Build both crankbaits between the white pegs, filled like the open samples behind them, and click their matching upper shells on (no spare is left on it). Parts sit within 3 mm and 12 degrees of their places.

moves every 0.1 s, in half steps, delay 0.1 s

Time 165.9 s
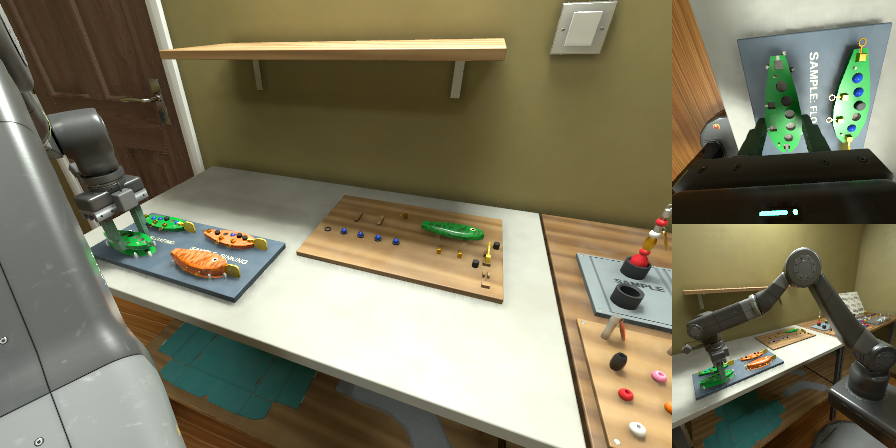C532 R390598392503600499540500592047e426500317

hold
hold
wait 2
R503504499
R503510499500502500500
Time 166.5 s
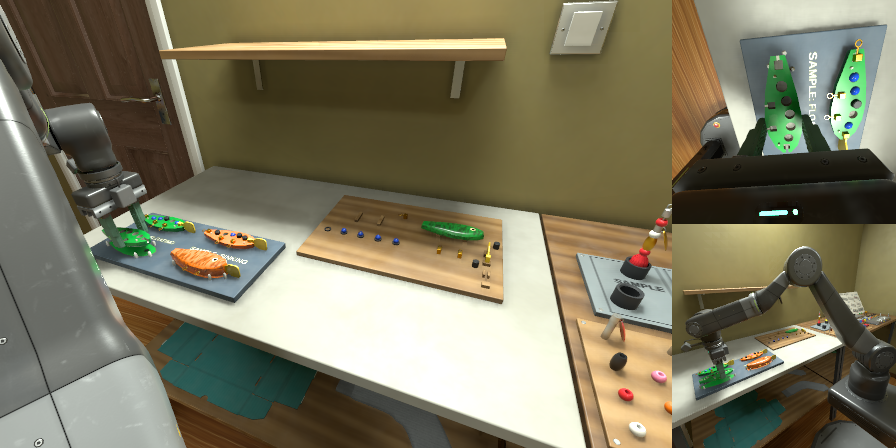C532 R390597392503600499539500592047e426500317

R501514498
R501514498
R501512498
R501510498
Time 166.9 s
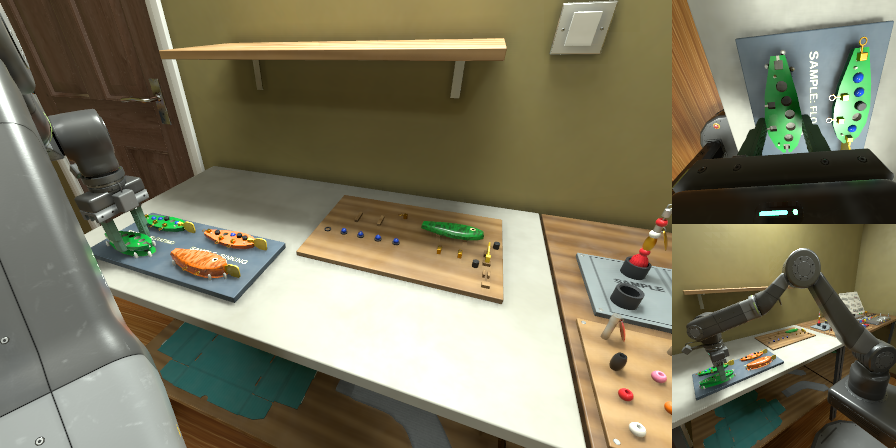C532 R390600392503600499540500592047e426501318

R501506498
R501504498
hold
hold
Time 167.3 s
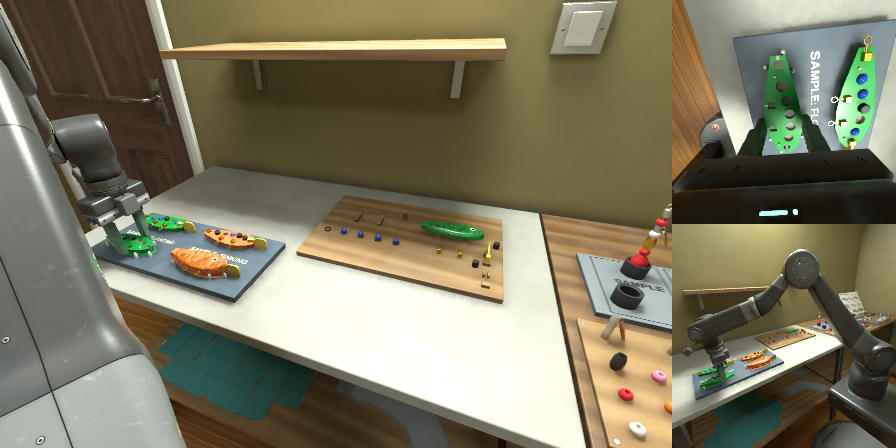C532 R390602392502600499540500592047e425501318

hold
R501500498500500500510
R501500498500500500509
hold
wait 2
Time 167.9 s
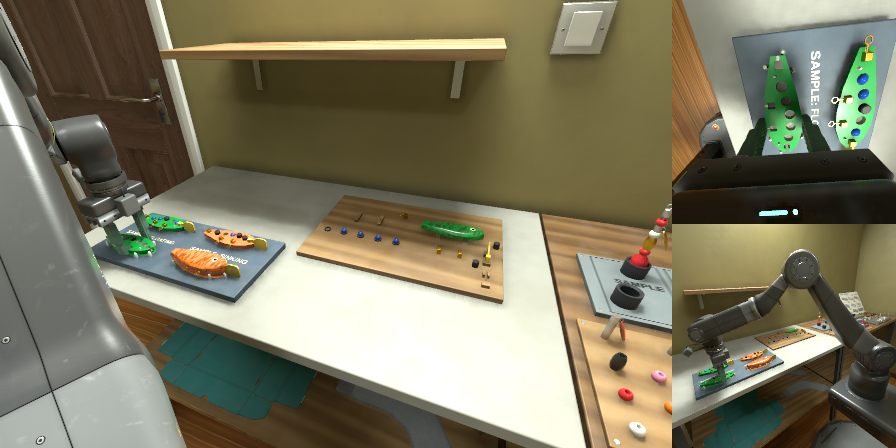C532 R390602392502600499540500592057e425501319

hold
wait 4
R501482498
R506468499500500500468
R526464500
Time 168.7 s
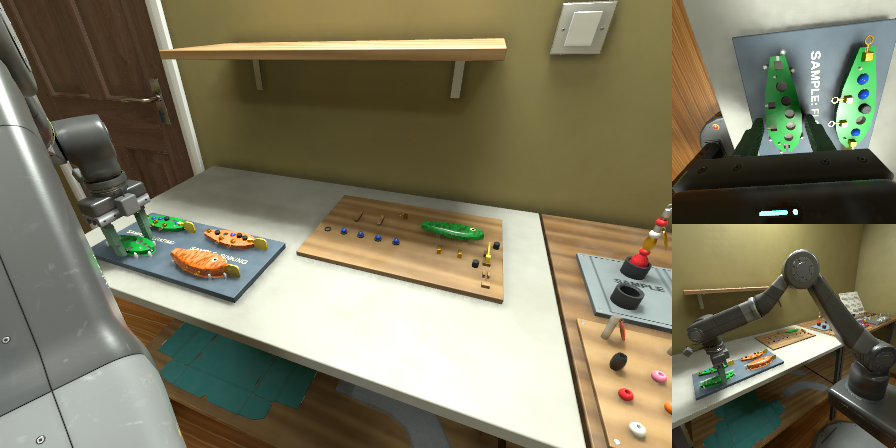C532 R390600392503600499540500592056e426500318

R552468504
R587476507500502500500
R614486509
R627492511500504500500
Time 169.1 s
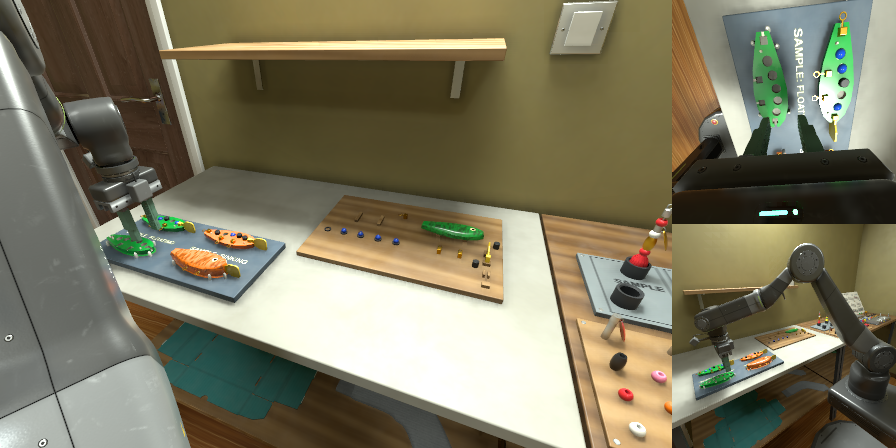C532 R405594394502600499541500591024e436495317

R632496511502504501500
R633500509502504501500
R632500511500504500500
R632498511500504500500
